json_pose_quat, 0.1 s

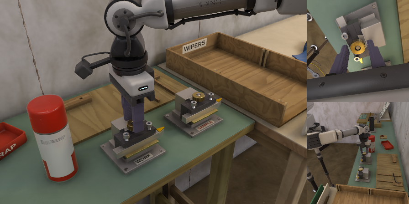R 664 -90 895, 0 0 -100, 94 -33 0, 37. Base. Camera 291 246 1267, 57 -61 -55, -74 -67 -2
{"arm": {"position": [0.664, -0.090, 0.895], "rotation": [0.002, 0.816, 0.578, 0.001], "gripper": 0.037}, "base": [0.000, 0.000, 0.000]}

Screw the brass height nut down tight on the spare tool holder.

{"arm": {"position": [0.664, -0.090, 0.896], "rotation": [0.002, 0.788, 0.615, 0.001], "gripper": 0.043}}
